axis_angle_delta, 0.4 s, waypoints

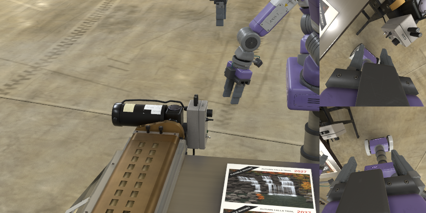R 425 57 1301, 0 0 -100, 0 -100 0, 94. L 357 385 1107, 25 2 -97, 58 -80 13, 44. Camera 236 2114 1864, 20 -89 -42, -98 -20 -4

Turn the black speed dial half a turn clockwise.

right position: 0.0 0.0 0.0
left position: 0.0 -2.2 -10.3; rotation: -0.32 -0.52 0.79 28.9
